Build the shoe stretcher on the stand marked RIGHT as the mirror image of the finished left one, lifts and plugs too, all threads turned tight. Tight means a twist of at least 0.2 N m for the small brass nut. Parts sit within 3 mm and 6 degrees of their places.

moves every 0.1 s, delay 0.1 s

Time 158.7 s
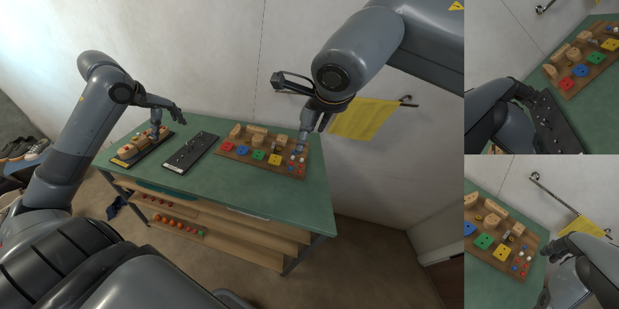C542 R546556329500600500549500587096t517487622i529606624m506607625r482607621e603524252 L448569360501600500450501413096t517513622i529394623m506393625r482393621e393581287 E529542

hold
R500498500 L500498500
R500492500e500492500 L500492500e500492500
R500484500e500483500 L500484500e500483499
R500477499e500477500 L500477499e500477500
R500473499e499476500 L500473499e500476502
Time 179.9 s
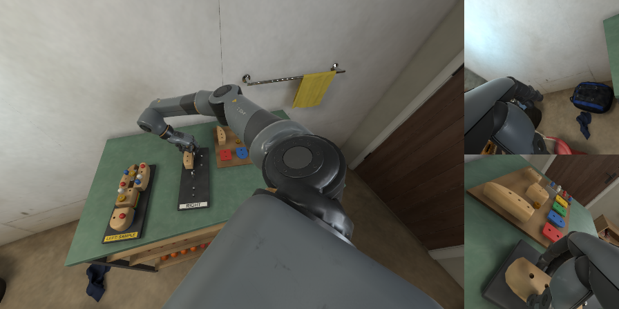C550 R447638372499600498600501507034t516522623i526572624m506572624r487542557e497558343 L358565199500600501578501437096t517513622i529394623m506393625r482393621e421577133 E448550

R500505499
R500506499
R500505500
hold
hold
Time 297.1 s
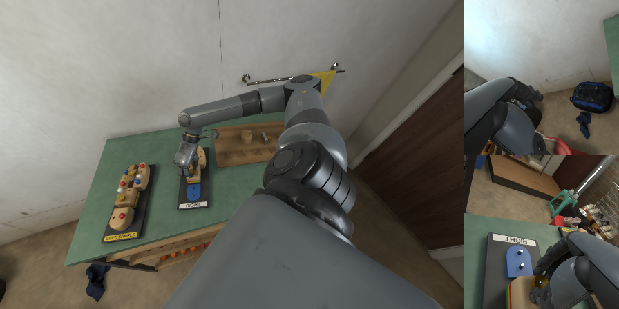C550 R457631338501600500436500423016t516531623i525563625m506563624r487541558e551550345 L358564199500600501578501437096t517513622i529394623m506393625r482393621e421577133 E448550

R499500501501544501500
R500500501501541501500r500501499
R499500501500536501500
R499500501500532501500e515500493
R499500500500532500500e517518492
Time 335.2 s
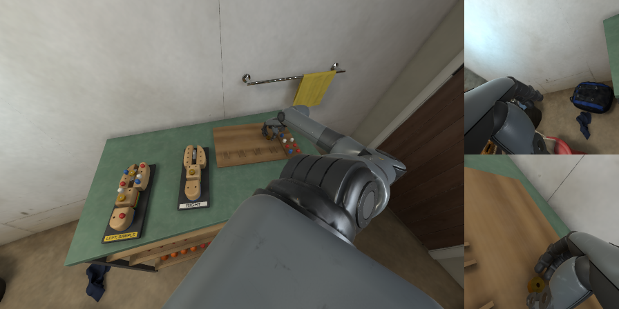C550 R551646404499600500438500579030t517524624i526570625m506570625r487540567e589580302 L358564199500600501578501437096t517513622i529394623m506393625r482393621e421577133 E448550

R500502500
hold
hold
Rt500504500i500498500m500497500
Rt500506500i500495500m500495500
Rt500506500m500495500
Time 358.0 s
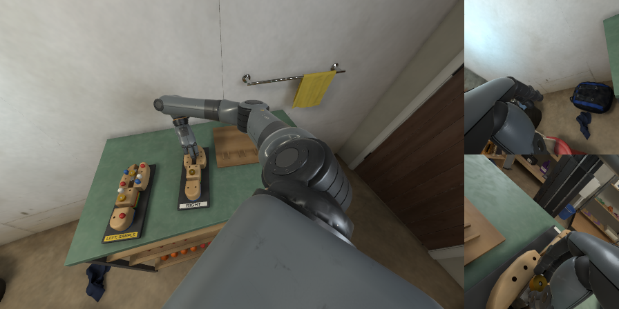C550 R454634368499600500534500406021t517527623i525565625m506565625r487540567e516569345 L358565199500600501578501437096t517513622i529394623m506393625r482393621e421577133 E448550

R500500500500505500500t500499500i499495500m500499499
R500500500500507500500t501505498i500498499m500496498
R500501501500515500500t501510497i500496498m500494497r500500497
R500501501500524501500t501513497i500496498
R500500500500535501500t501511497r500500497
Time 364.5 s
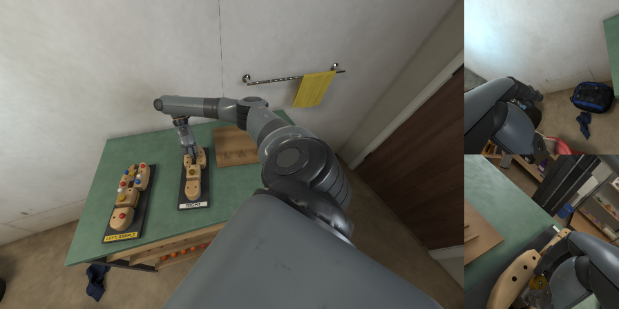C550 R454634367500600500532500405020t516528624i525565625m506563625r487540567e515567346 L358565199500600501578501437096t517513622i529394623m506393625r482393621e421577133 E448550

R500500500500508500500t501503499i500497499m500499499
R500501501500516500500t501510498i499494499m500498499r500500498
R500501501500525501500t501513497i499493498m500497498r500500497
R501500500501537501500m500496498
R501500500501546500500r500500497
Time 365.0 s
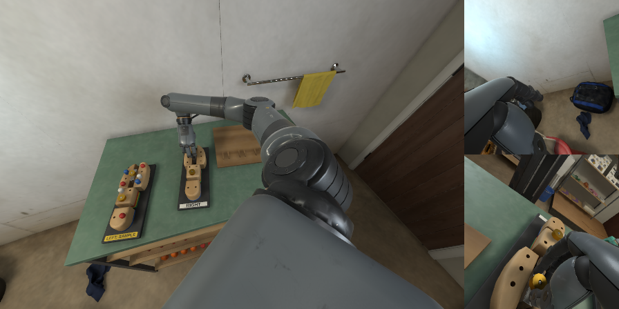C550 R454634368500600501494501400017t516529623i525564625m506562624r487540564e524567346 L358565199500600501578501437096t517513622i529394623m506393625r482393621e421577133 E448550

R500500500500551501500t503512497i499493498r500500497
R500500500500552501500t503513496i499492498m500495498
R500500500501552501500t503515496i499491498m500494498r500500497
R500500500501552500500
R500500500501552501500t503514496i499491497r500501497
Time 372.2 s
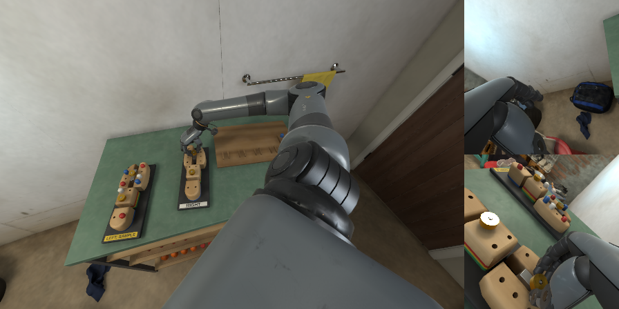C550 R454635368502600501401502485017t517529623i525564625m506563624r487541558e555552343 L358565199500600501578501437096t517513622i529394623m506393625r482393621e421577133 E448550

R502502500507542500500t502514496i499491497m500493498r500501499
R500501499500555502500
R498500500496563504500
R499500500498562504500
R499500500500556502500
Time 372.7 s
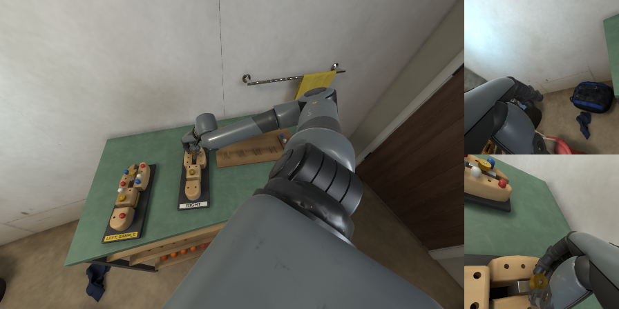C550 R454635367502600498430503571017t517529623i525564625m506562625r487542557e557565340 L358564199500600501578501437096t517513622i529394623m506393625r482393621e420577133 E448550

R499499500501553501500
R499499500501552500500
R499499500501552500500
R499499500501546499500
R499499500501537499500
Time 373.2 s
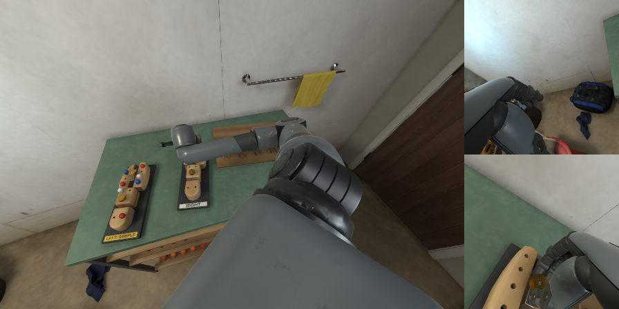C550 R454635367498600498518502598018t517529623i525563624m506562625r487542557e540585337 L358564199500600501578501437096t517513622i529394623m506393625r482393621e421577133 E448550

R500499500501524499500
hold
hold
Ri499493498m500494497r500501499
R499498500500499500500t501507499i500496499m500497499
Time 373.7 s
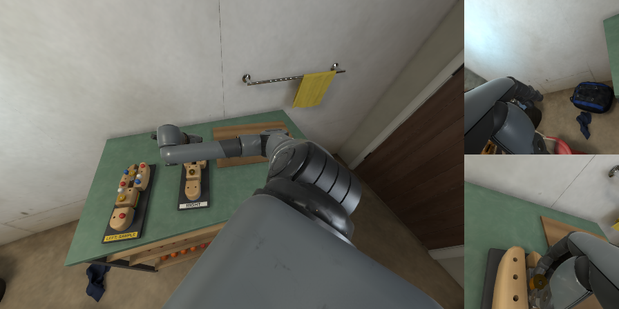C550 R454635367499600499545502590018t517529623i525563624m506562625r487542557e534589336 L358564199500600501578501437096t517513622i529394623m506393625r482393621e421577133 E448550

R498498500501495499500t500499500i500501500m500500501r500499500
R498498500501484499500m500501500r500499501e512489506
R499498500500472500500t500499500i500502500m500501500
R500500499499458500500t500498500i500502500m500502499
R501500499499447500500t500497500i500503500m500503499e546464506
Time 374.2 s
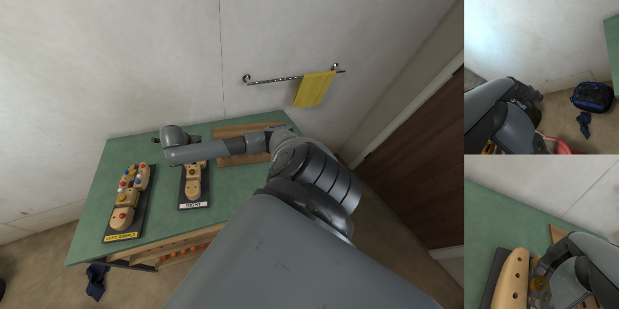C550 R454634368500600499516501599022t517527624i525565625m506564625r487542557e544582338 L358564199500600501578501437096t517513622i529394623m506393625r482393621e421577133 E448550

R501500499500442501500i500503500m500503499
R501500499500441501500t500499500m500504500r500500501
R501500499499441500500r500499505
R500500499499443501500i500501500r500498506e511450506
R500499500499454501500r500499506e499452508
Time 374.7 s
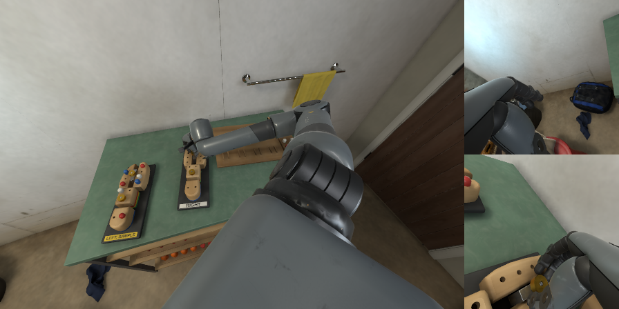C550 R454635367501600500421501561028t516524624i525568625m506569625r487541560e559559340 L358564199500600501578501437096t517513622i529394623m506393625r482393621e420577133 E448550

R501498502499466501500r500500505e491461508
R501499502499472501500e487470507 Le500500500
R501499502499473501500r500500502
R501500502500472500500
R501500501500471499500
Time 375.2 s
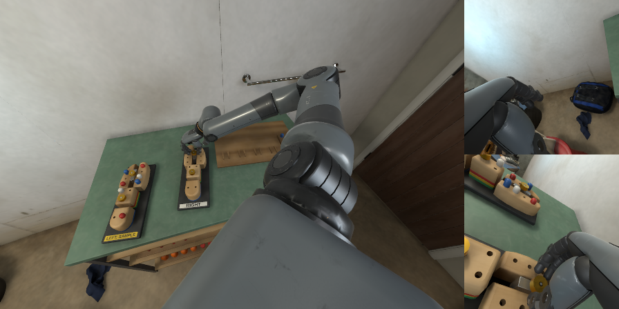C550 R454634367499600500400499505029t516524624i526569625m506570625r487540566e554546344 L358565199500600501578501437096t517513622i529394623m506393625r482393621e421577133 E448550

R500500500499471499500
R499499499499470500500
R499500499499460500500
R500500500500449499500
R500500500499443499500
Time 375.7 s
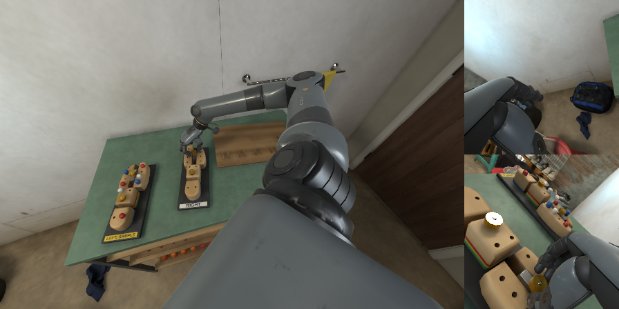C550 R454634367499600500417499444029t516524624i526569625m506570625r487540566e543555347 L358564199500600501578501437096t517513622i529394623m506393625r482393621e421577133 E448550

R500500500499441499500e448520504
R500500500500441499500
R500499500500441499500
R500500500500450499500
R500500500501461498500e469501496
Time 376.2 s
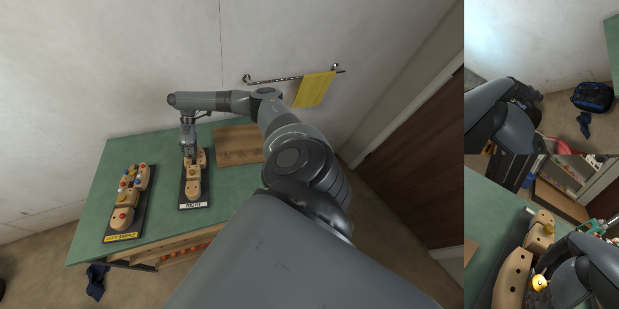C550 R454634367498600499509499400029t516524624i526569625m506570625r487540566e518563347 L358565199500600501578501437096t517513622i529394623m506393625r482393621e421577133 E448550

R501500501501477498500
hold
R501501500501498499500
R501501500
Rt500502500i500498500m500498500
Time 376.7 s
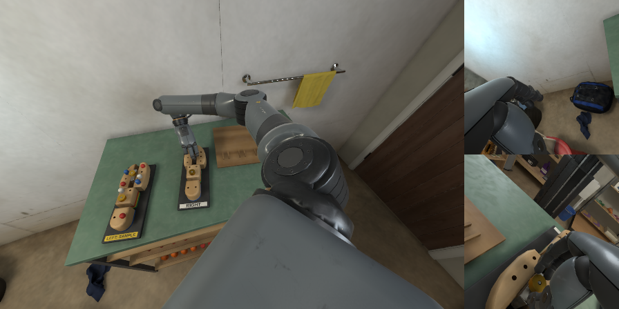C550 R454635367499600500537500407029t516524624i526569625m506570625r487540566e514562347 L358565199500600501578501437096t517513622i529394623m506393625r482393621e421577133 E448550

Rt500505500i500495500m500495500
Rt500505500m500495500
Rt500505500i500495500m500495500
Rt500499500i500495500m500495500
Ri500499500m500495500
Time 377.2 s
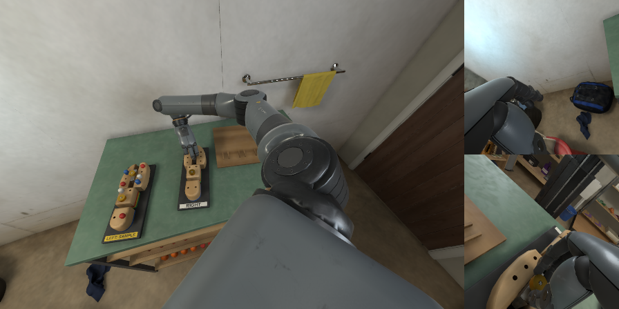C550 R454635368500600500537500407020t516528624i525565625m506564625r487540566e514562347 L358565199500600501578501437096t517513622i529394623m506393625r482393621e421577133 E448550

Rt501509498i500496499m500497499
Rt502520494i499492497m500494496r500500497
R500500501500501500500t503529490i499488495m500490494
R500501500500506500500i499487495m500489494r500500497
R501501499500512500500r500500497
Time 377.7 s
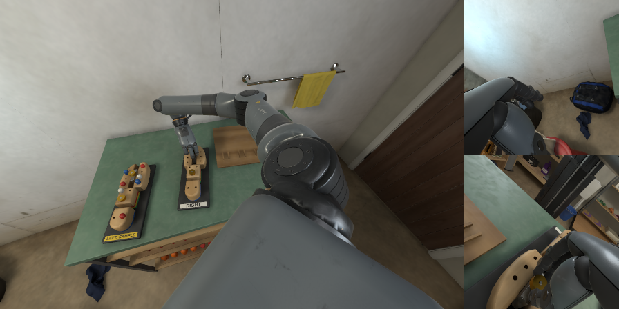C550 R454635368500600500535500406017t516530623i525563624m506563624r487540564e514562347 L358565199500600501578501437096t517513622i529394623m506393625r482393621e421577133 E448550

R501501499500519500500t504525491r500500497
R501501499500524500500m500489496r500500497
R501501499500533500500
R501501499500542500500t505526491r500501497e534493504
R501501499500547500500
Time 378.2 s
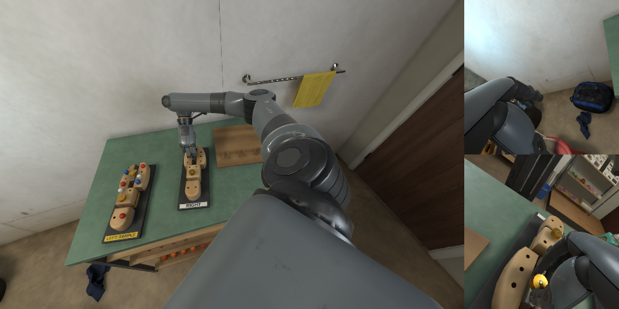C550 R454635368500600500490500401017t515530623i525563624m506562624r487540560e526561348 L358565199500600501578501437096t517513622i529394623m506393625r482393621e421577133 E448550

R501501499500548501500
R501501499500549501500r500501499
R500501499499548501500e540479495
R500501499499546501500
R501502499500544500500
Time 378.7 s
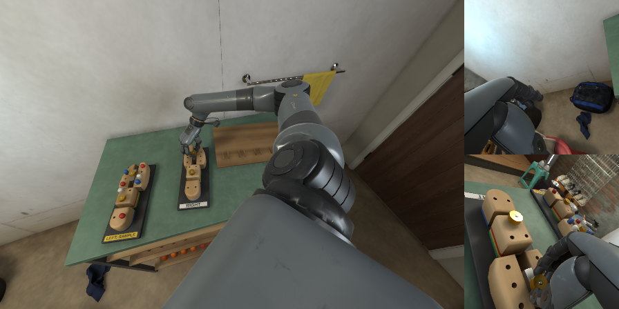C550 R454635367500600499416500445017t516530623i525563624m506562624r487542557e547552346 L358565199500600501578501437096t517513622i529394623m506393625r482393621e421577133 E448550

R501502500500540500500
R500502500500534501500
R500501499500529501500
R500501499500528500500
R500502499500529500500
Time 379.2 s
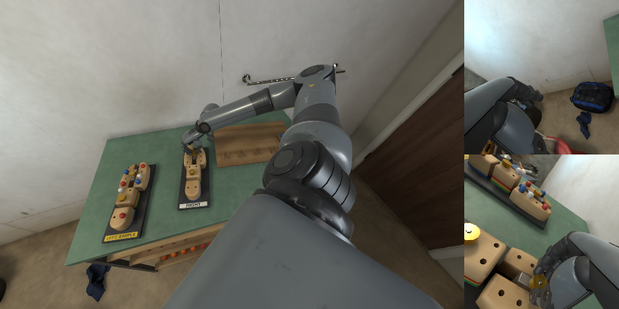C550 R454635367500600499400500507016t516530623i525563624m506562624r487542557e555545343 L358565199500600501578501437096t517513622i529394623m506393625r482393621e421577133 E448550

R500501499501529500500
R499501499501529501500
R499501499501536501500
R499501499500543500500
R499501500500548500500
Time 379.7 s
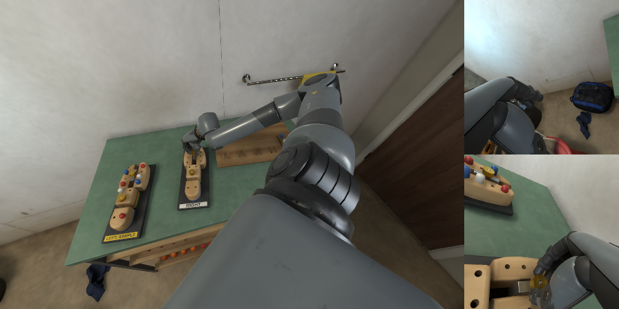C550 R454635367500600499422500562016t516530623i525563624m506562624r487542557e557554342 L358564199500600501578501437096t517513622i529394623m506393625r482393621e421577133 E448550

R499501500501549500500
R499501500501548500500
R499501500501548500500
R499501501500549499500e461533500
R499501501500548499500
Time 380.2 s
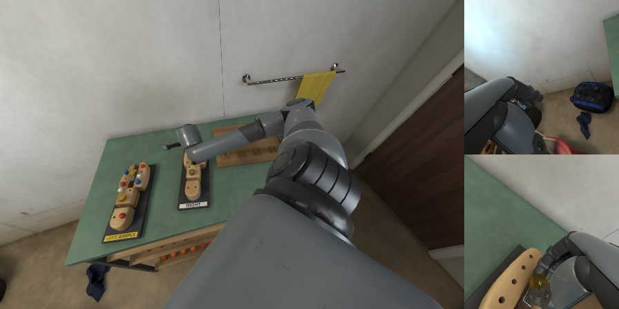C550 R454635367498600499499501600016t516530623i525563624m506562624r487542557e543572343 L358565199500600501578501437096t517513622i529394623m506393625r482393621e421577133 E448550

R499501500501542499500
R500501500501532499500
R500501500500519499500
hold
R500501500500502499500
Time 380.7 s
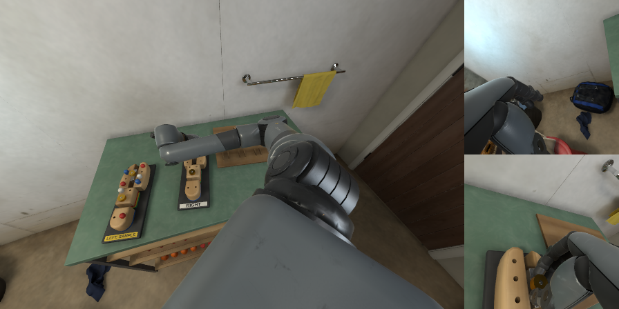C550 R454635367498600499554501584017t515530623i525563624m506563625r487542557e532581341 L358565199500600501578501437096t517513622i529394623m506393625r482393621e421577133 E448550

hold
Rt505522493i499489497m500489496r500501499
R501501500500499500500t502509498i500495499m500495498
R501501500500498499500t500499500i500501500m500501500r500499500
R501501500500498499500t500499500i500501500r500499501
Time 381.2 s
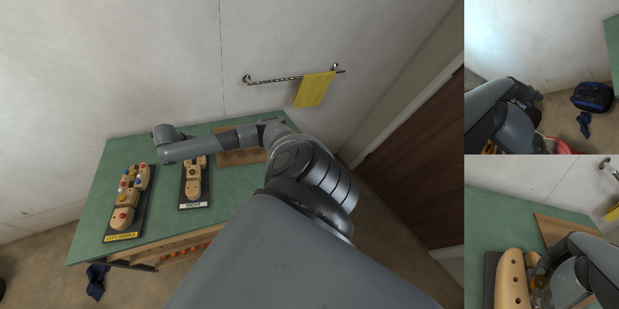C550 R454635367499600499553501585018t515529624i525563625m506563625r486543556e532581341 L358565199500600501578501437096t517513622i529394623m506393625r482393621e421577133 E448550

R500501500500497500500t500499500i500502500m500502500
R500500500500489500500t500499500i500502500m500502500e509491504
R500500500500478500500t500496500i500504500m500505500
R500500500500465500500t501496500i500504500r500499504
R501500500500454500500i500502500r500498506
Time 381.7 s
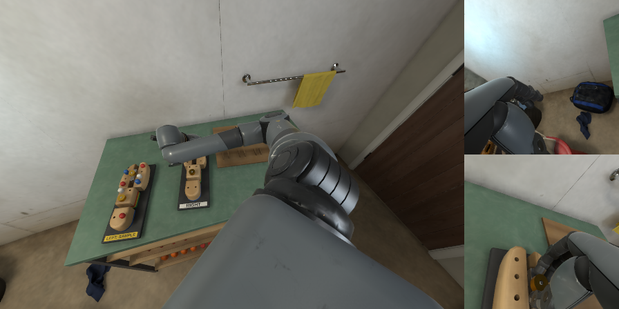C550 R454635367500600499531501595026t515526624i525568625m506568625r487542558e539575342 L358565199500600501578501437096t517513622i529394623m506393625r482393621e421577133 E448550

R501499500500448500500t501499500i500501500r500498506
R501500499499447500500t501500500r500500505e538461500
R501500499499447501500
R501500499499447501500r500500502
R501500500499451501500
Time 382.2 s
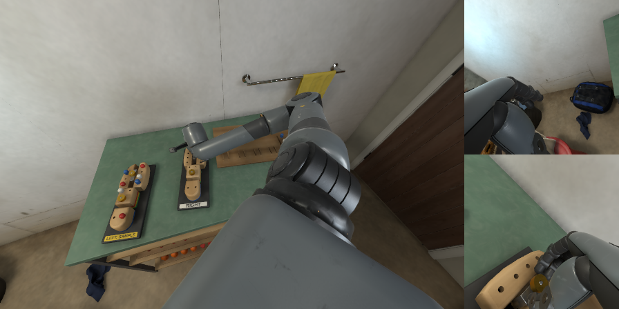C550 R454635367500600500441501581029t517524624i526569625m506570625r487541565e556557342 L358565199500600501578501437096t517513622i529394623m506393625r482393621e421577133 E448550

R501500500499456501500r500500501e504471501
R500500501499461501500
R500499502500466501500
R500499502500471501500
R501499502500473500500
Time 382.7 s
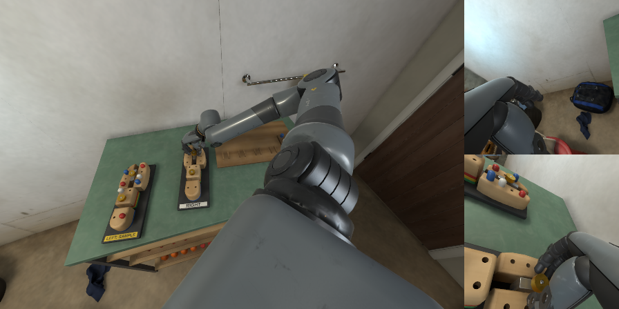C550 R454635367500600500402500520029t517524624i526569625m506570625r487540567e555545343 L358565199500600501578501437096t517513622i529394623m506393625r482393621e421577133 E448550

R500499501500473500500
R500500499500472500500
R499500498499476500500
R499499498499486500500
R500499499
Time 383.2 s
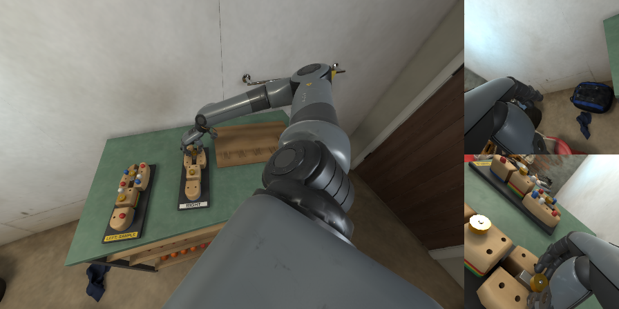C550 R454635367499600500403499475029t517524624i526569625m506570625r487540567e550546345 L358565199500600501578501437096t517513622i529394623m506393625r482393621e421577133 E448550

R501500500
hold
Rt500505500i500496500m500495500
Ri500495500
Rt500505500m500495500
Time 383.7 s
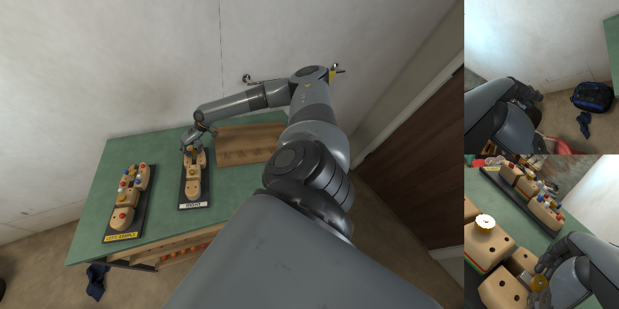C550 R454635367499600500403499474025t517526624i525567625m506567625r487540567e550547345 L358565199500600501578501437096t517513622i529394623m506393625r482393621e421577133 E448550

Rt500499500i500495500m500495500
Rt500499500i500495500m500495500
Rt500504499i500498499m500498499
Rt502518495i500494498m500494497r500500498
Rt503529490i499489496m500489495r500500497
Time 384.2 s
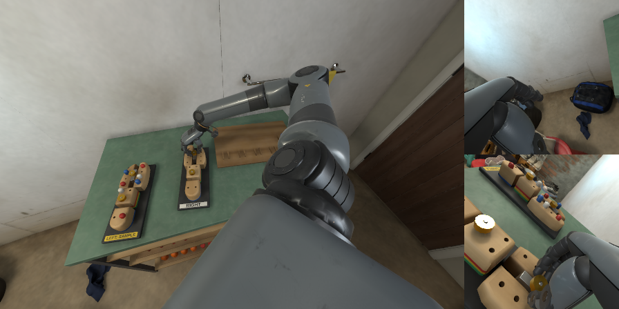C550 R454635367499600500403499474020t517527624i525563625m506563625r487540567e550547345 L358565199500600501578501437096t517513622i529394623m506393625r482393621e421577133 E448550

Rt504533487i499486495m500486493
Rt503529489r500500497
R500499500500501500500t502522492i499489496m500489495r500500497
R500499500500505499500t502524491i499488496m500488495
R500499500500509499500r500500497
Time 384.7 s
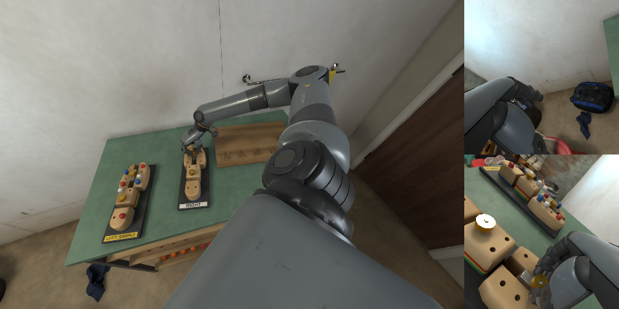C550 R454635367499600499403499475016t517530623i525563624m506563624r487540562e551546345 L358565199500600501578501437096t517513622i529394623m506393625r482393621e421577133 E448550

R500499500500514499500t502522493i499489497m500489496
R500499501500517500500m500488495r500501497
R500499501500517500500t504523492
R500500501500517500500t505526490i499488496m500486493r500501498
R500500501501518500500t506529488i499487495m500484492r500501498
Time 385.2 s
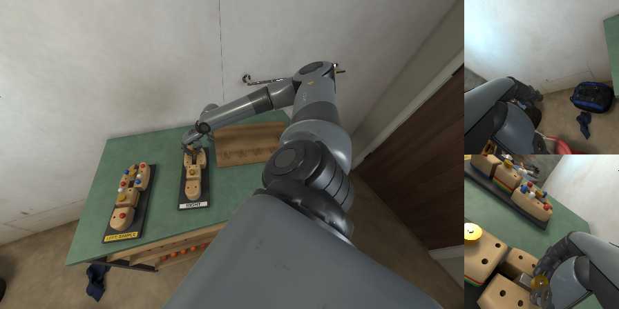C550 R454635367501600499400501502016t515530623i525562624m506564625r487541558e553544344 L358565199500600501578501437096t517513622i529394623m506393625r482393621e421577133 E448550

R501499501501518500500t506531487i499487495
R501499501500518501500r500501499
R500499501500518501500i499487495m500483492
R500499501500518500500
R500499502500516500500
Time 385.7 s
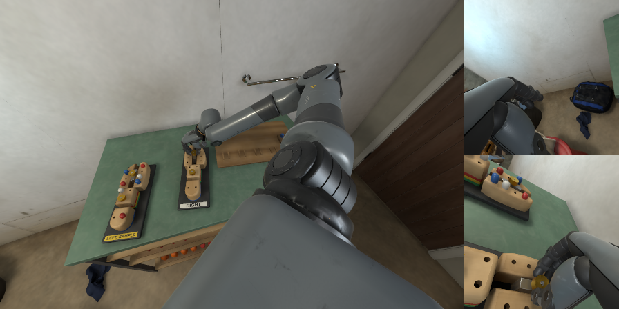C550 R454635367500600499406500534015t514531623i525561624m506564625r486543556e556547343 L358565199500600501578501437096t517513622i529394623m506393625r482393621e421577133 E448550

R500499502500512500500e500502501
R501499502500509500500t509530488
R501499502501507500500
R501499502501506500500
R501499502500506500500t510530488
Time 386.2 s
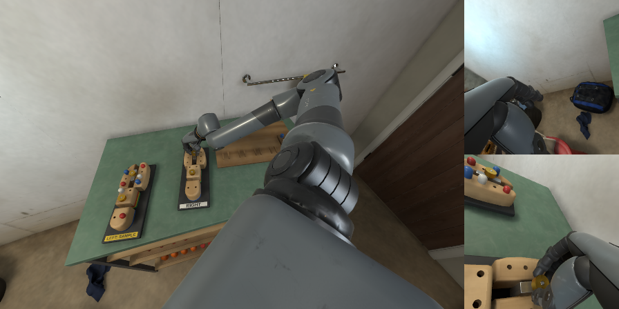C550 R454635367500600499413500550015t513531623i525561624m506564625r486543556e557549343 L358565199500600501578501437096t517513622i529394623m506393625r482393621e421577133 E448550

R501499502500507500500
R501499502500507500500
R501499502500507500500
R501499502500507499500t510530487
R501499502500507499500
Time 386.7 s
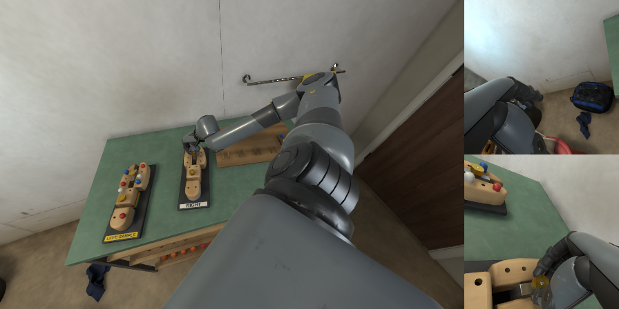C550 R454635367499600499419500559015t514531623i525561624m506564625r486543556e557550343 L358565199500600501578501437096t517513622i529394623m506393625r482393621e421577133 E448550

R501499502500506500500
R501499502500506500500
R501499502500507500500
R501499502500507499500
R501499502501507499500
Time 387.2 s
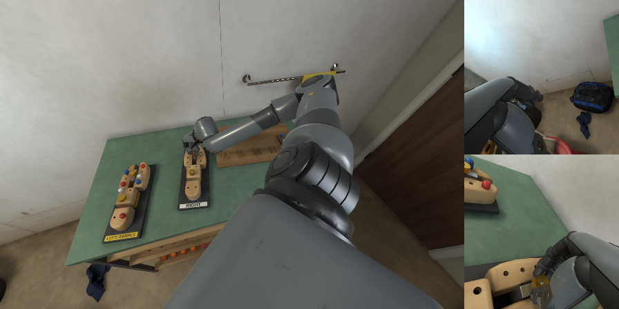C550 R454635367499600498426500567015t515531623i525561624m506564625r486543556e556552343 L358565199500600501578501437096t517513622i529394623m506393625r482393621e421577133 E448550

R500500500500499500500
Rt510530487
hold
hold
hold
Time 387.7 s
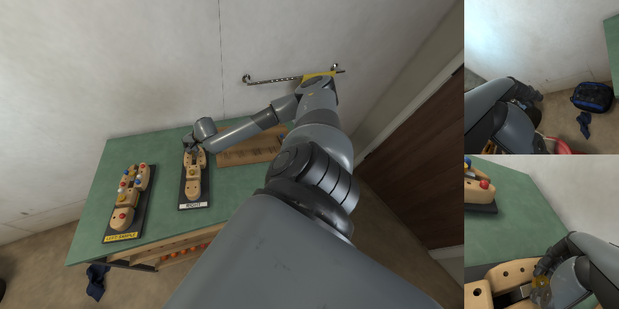C550 R454635367499600498425500567015t517531623i525561624m506564625r486543556e556552343 L358565199500600501578501437096t517513622i529394623m506393625r482393621e421577133 E448550

Rt506522493i499491497m500487495
Rt502506498i500497499m500496498
Rt500499500i500501500m500501500
R501500500t500499500i500502500m500501500
Rt500499500i500502500m500502500
Rt501498500i500502500m500502500
Rt501494500i501506500m500506500r500499502
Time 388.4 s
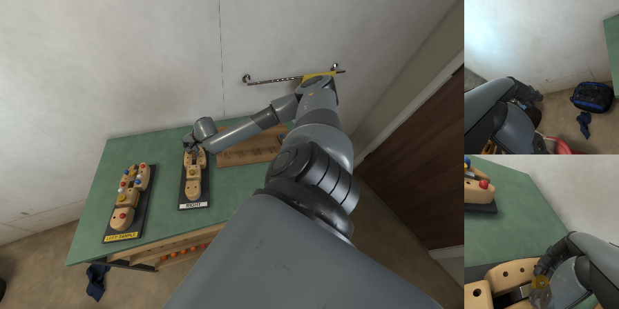C550 R454635367499600498426500567021t516528623i525564624m506567625r486543556e556552343 L358565199500600501578501437096t517513622i529394623m506393625r482393621e421577133 E448550

Rt501494500i501508500m500506500r500499505
Rt500496500m500503500r500500506
Ri500502500m500501500r500499505
R500498500r500499505
R500491500r500499504
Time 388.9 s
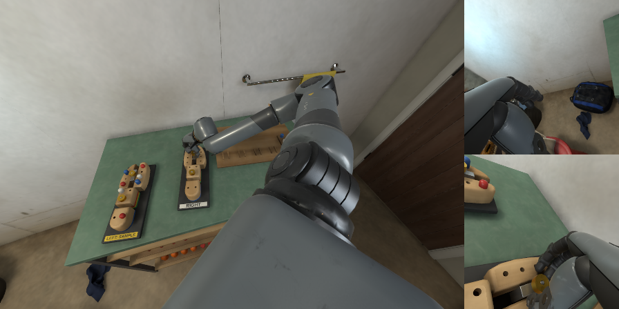C550 R454635367499600498426501567033t517523623i526572624m506572625r487541563e556551343 L358565199500600501578501437096t517513622i529394623m506393625r482393621e421577133 E448550

R500486500m500499500r500499503
R500490500
hold
R500500500
hold
